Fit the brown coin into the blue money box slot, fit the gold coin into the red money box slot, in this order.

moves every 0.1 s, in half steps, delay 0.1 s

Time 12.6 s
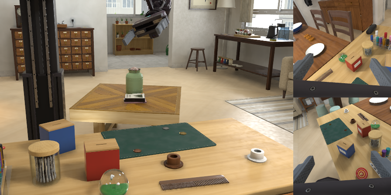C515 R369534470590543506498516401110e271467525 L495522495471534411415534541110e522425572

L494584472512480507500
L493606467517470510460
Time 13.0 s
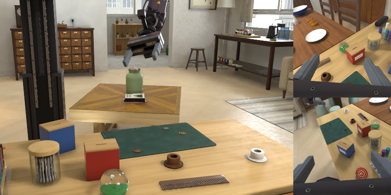C515 R369534470590543505498516401110e271467525 L494542488484541410407524528079e524441569

L493618473521460515465
L495616474519460516500
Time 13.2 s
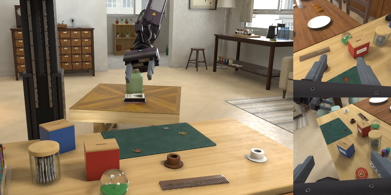C515 R369534470590543505498516401110e271467525 L494556485494548412403517515050e523453567

L497618474515460517500
L497618474513460517500
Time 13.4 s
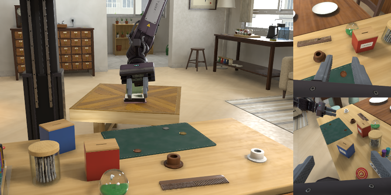C515 R369534470590543505498516401110e271467525 L493572480506554416400508498037e518470563

L498608478508466514500
L500594479503472510500
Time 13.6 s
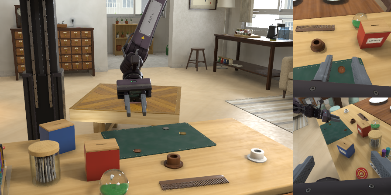C515 R369534470590543505498516401110e271467525 L493582478513557419401504487037e515476562

L500572485502484506500e456560475
L502546491501492502500
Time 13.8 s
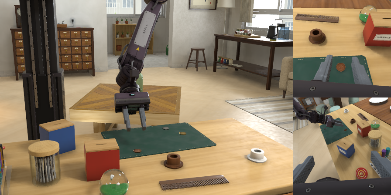C515 R369534470590543505498516401110e271467525 L493592476518558420402500478037e509485559

L503522495
hold
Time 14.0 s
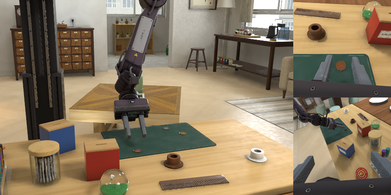C515 R369534470590543505498516401110e271467525 L493596475519558421403500476037e506490557

hold
hold
hold
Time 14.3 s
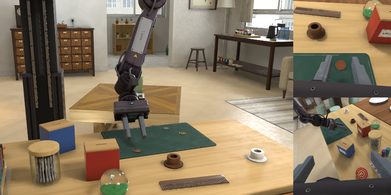C515 R369534470590543506498516401110e271467525 L493596475519558421403500476037e505490557

hold
L501498502
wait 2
L501506498
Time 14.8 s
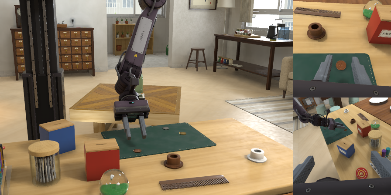C515 R369534470590543506498516401110e271467525 L493596475519558421403500476037e505490557

L502514493498500501500
L503524489
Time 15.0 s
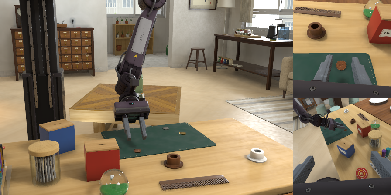C515 R369534470590543506498516401110e271467525 L494597474519558421403500476037e505491557

L503530489498500501500
L504524493
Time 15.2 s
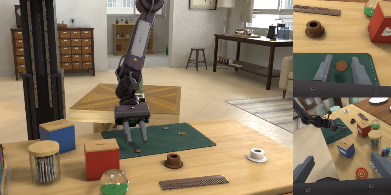C515 R369534470590543506498516401110e271467525 L494600473519557420403500476037e502493556

L501516498498500501500
L500512500
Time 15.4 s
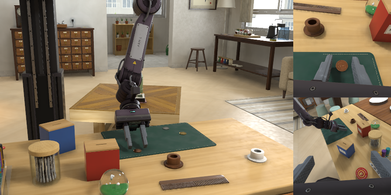C515 R369534470590543506498516401110e271467525 L494603472519557420403500476037e500495555

L499510502
hold
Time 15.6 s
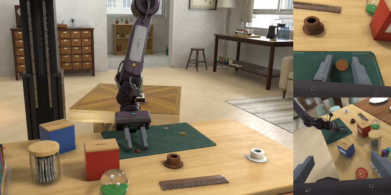C515 R369534470590543506498516401110e271467525 L494604472519556420403499477037e498497554

hold
L501500502500500500495
hold
